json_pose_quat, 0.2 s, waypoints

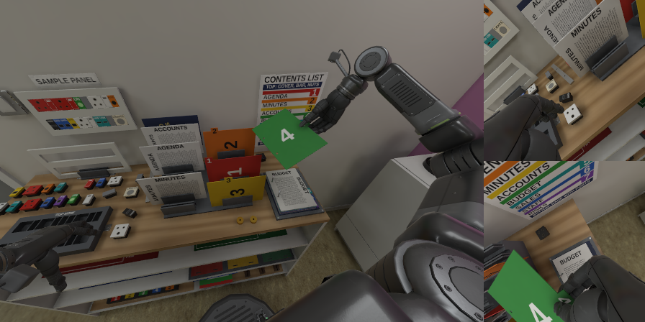R 427 -420 308, 6 86 -51, 34 -50 -80, 0, tips 16 41 123, 20 52 126, 4 50 124, -12 47 121, -27 49 109. L 359 267 143, 0 0 -100, -94 34 0, 96, tips 15 12 123, 21 -106 124, 4 -106 125, -13 -107 122, -28 -104 102. Base. Camera 75 -36 580, 67 -31 -67, -41 -91 1
{"right": {"position": [0.427, -0.420, 0.308], "rotation": [0.481, -0.860, -0.134, -0.110], "gripper": 0.000, "thumb": [0.016, 0.041, 0.123], "index": [0.020, 0.052, 0.126], "middle": [0.004, 0.050, 0.124], "ring": [-0.012, 0.047, 0.121], "little": [-0.027, 0.049, 0.109]}, "left": {"position": [0.359, 0.267, 0.143], "rotation": [0.000, 0.574, -0.819, 0.000], "gripper": 0.096, "thumb": [0.015, 0.012, 0.123], "index": [0.021, -0.106, 0.124], "middle": [0.004, -0.106, 0.125], "ring": [-0.013, -0.107, 0.122], "little": [-0.028, -0.104, 0.102]}, "base": [0.000, 0.000, 0.000]}

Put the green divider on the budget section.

{"right": {"position": [0.400, -0.444, 0.274], "rotation": [0.537, -0.834, -0.052, -0.112], "thumb": [0.019, 0.076, 0.103], "index": [0.019, 0.028, 0.113], "middle": [0.005, 0.043, 0.120], "ring": [-0.011, 0.042, 0.119]}}
